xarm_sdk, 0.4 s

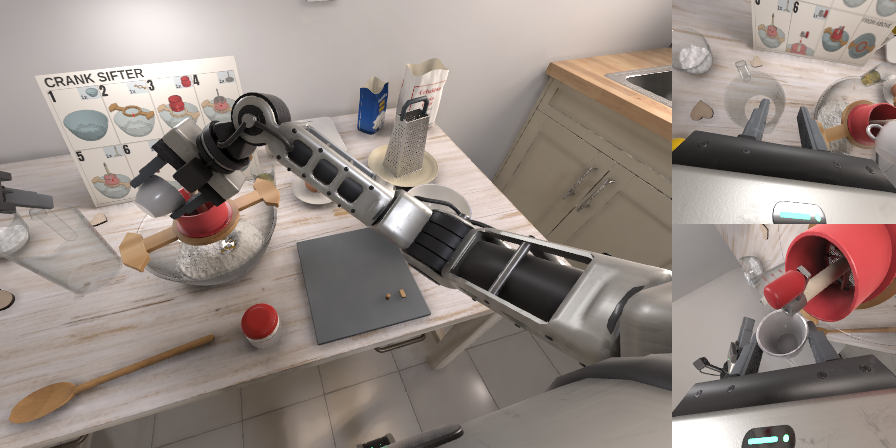R 484 155 220, 10 84 -53, -32 -48 -82, 58. L 511 340 228, 62 -6 -78, -9 -100 0, 40. Base. Head -16 50. Camera 114 -21 519, 62 -17 -76, -27 -96 0
right.set_servo_cartesian([484.1, 154.7, 220.0, -123.1, 12.9, -15.1])
right.set_gripper_position(447)
left.set_servo_cartesian([510.7, 340.2, 228.3, 180.0, -38.6, -5.4])
left.set_gripper_position(307)
base.move(0.0, 0.0, 0.0)
head.move(-15.7, 49.9)

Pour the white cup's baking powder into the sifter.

right.set_servo_cartesian([465.5, 149.9, 215.9, -132.0, -4.3, -0.8])
right.set_gripper_position(371)
left.set_servo_cartesian([510.5, 340.2, 228.0, 180.0, -38.7, -5.4])
base.move(-0.1, -0.1, 0.0)
